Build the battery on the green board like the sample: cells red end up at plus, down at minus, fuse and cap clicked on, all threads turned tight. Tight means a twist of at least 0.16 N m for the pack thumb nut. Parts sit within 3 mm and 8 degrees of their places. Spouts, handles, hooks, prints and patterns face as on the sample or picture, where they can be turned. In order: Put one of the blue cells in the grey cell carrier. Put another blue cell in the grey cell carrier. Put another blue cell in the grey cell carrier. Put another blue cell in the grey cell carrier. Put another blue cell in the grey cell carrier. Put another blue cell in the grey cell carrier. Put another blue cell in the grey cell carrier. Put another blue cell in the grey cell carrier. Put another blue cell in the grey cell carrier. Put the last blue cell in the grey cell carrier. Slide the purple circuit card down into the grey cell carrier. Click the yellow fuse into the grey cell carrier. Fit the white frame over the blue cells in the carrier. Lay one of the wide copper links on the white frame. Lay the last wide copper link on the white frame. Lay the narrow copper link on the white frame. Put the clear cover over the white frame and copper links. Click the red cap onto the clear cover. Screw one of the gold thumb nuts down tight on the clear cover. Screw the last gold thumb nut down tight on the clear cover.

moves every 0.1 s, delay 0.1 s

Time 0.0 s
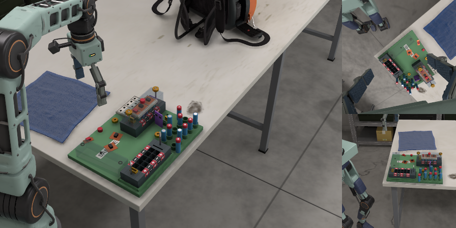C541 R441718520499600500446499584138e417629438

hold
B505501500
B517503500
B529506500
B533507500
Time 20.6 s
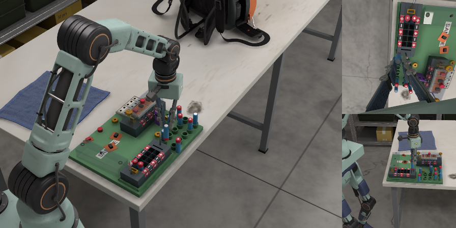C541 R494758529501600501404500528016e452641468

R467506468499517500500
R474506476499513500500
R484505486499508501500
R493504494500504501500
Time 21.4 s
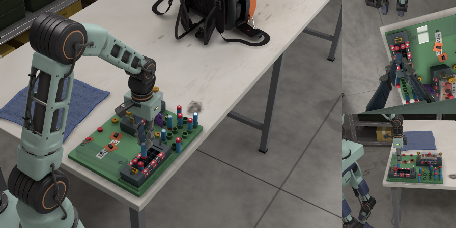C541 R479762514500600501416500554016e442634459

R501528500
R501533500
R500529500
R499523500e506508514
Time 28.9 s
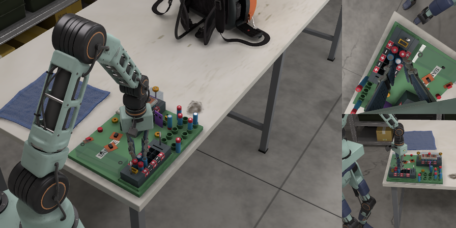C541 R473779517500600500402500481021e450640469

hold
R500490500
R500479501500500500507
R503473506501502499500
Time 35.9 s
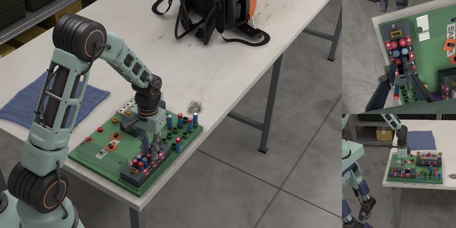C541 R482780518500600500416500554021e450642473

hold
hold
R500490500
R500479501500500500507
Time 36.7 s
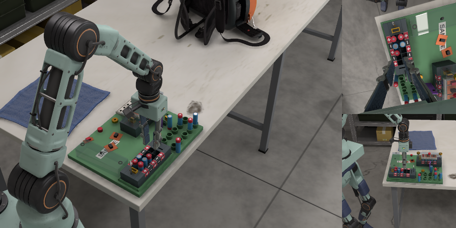C541 R484767522500600500416500554028e447639468

R520490540
R520499540
R519507540
R519511540
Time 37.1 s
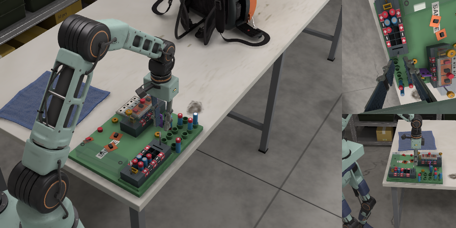C541 R493764539500600499416500554028e451645477

R520514540
R520515539
R520515539
R519514539
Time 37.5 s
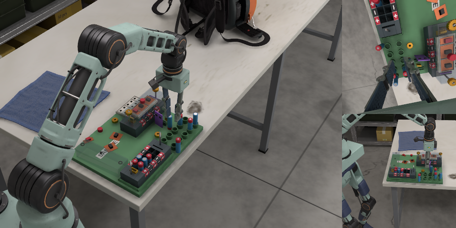C541 R502770557499600499416500554028e459659490

R517511533
R513507526
R507502514
hold
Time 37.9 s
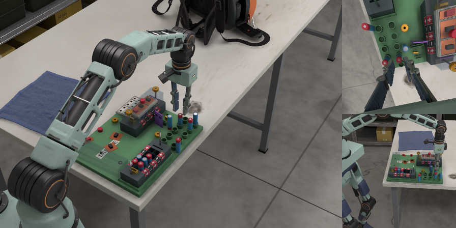C541 R508774570499600499416500554028e464675499

R501499500
hold
R501501500
R500505500
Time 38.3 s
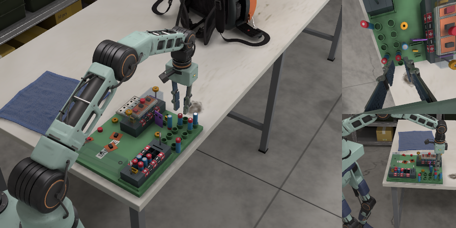C541 R509774570500600500416500554028e464676500

R500510500
R500514500
R500515500
R500510500
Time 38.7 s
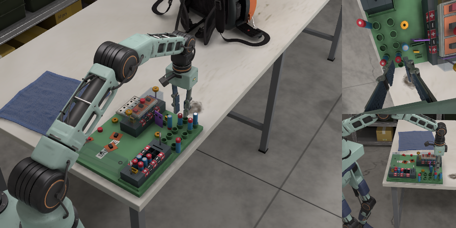C541 R509779570500600500416500554028e465678500

hold
hold
R500499500500501499485
hold
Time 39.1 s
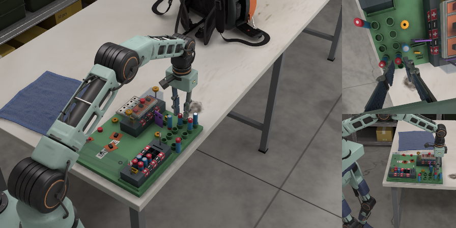C541 R509780570500600500416500554028e465679501

R500500500500500500500
hold
hold
hold
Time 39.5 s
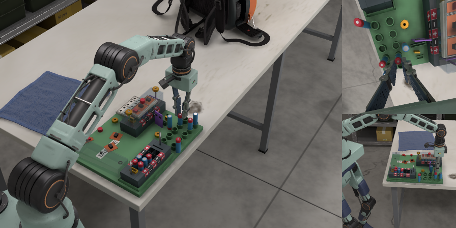C541 R509780570500600500416500554016e465679501

R500500500500500500495
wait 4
R500489500
R500477499
R498470494500498500500
R494470486500494500500
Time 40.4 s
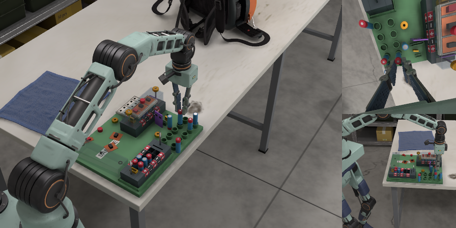C541 R509774570500600500416500554016e464676500

R488470473500489500500
R482470462499485500500
R478470458499482501500
R477472459499482501500
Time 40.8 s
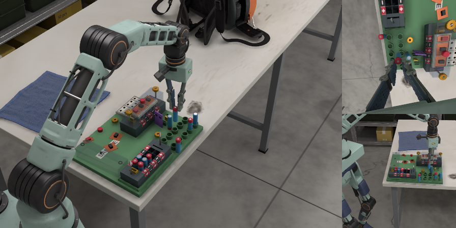C541 R502761557501600501407501538016e460660490

R476477460499482501500
R474482461499482501500
R473491462499482501500
R472500462498482501500
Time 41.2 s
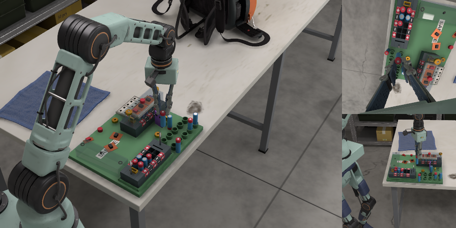C541 R491752540501600501401501511016e452643473

R470511464499482501500
R470519467499483500500
R477522475499487500500
R486520486499493501500
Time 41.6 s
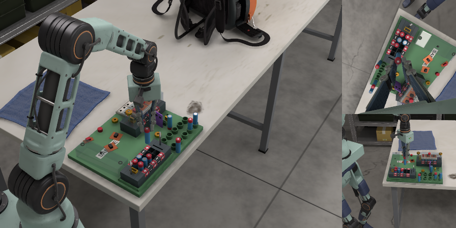C541 R479757524501600501401501485016e445636462

R493513494500497501500
hold
hold
hold
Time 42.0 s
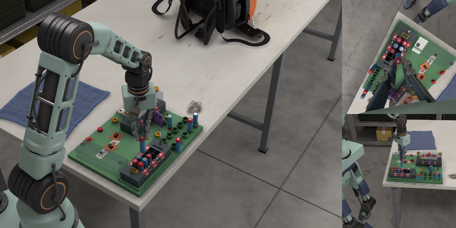C541 R476762522500600501402500481016e445636462

hold
hold
R501515500
R501529501499500500500
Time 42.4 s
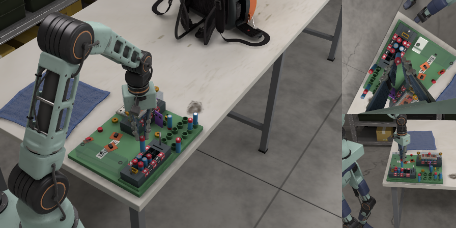C541 R476762522500600501402500481016e445636462

R500533501
R500529501
R500523500
R500517500501500500510
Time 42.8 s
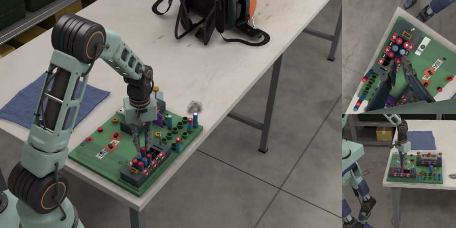C541 R476776522500600499402500481016e450640469

R500509500501500500504
R500503499
hold
hold
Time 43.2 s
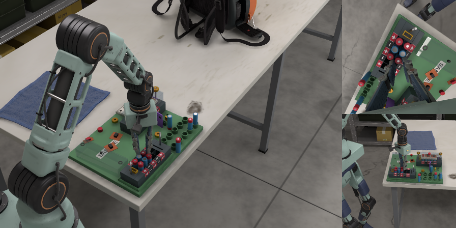C541 R476779522500600500402500481021e452642471

hold
hold
R500487500
R501474501500500500507
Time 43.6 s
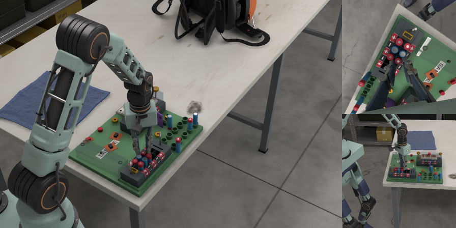C541 R476779522500600500402500481021e452642471

R505467506500502500500
R511468513499505500500
R523475525499510500500
R532484534500514500500
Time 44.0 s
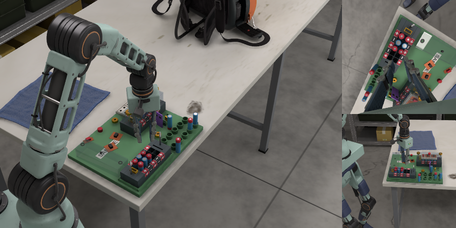C541 R480765526500600500401500486028e449639466

R537495539500516500500
R537504539500516500500
R536509540500516500500
R537511540501516499500
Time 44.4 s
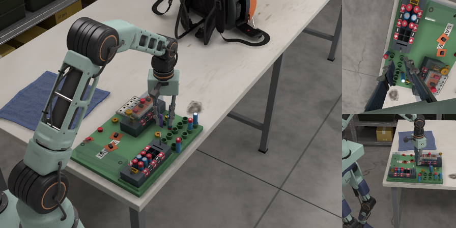C541 R496763543499600499401499510028e456647477

R537513540501516499500
R537514539501516499500
R536515540501516499500
R535513538501515499500
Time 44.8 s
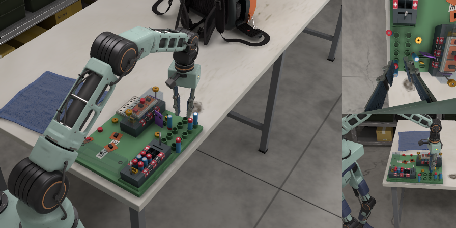C541 R512769560499600499406500534028e466665491

R526512529501512499500
R517511519501508499500
R508506510
hold
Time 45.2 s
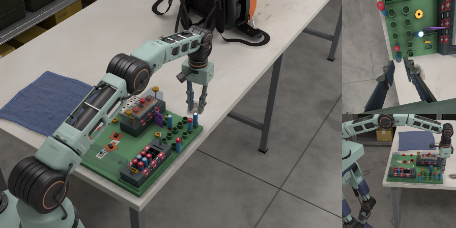C541 R522774570499600499412500548028e472688500

R501499501501500499500
hold
hold
hold
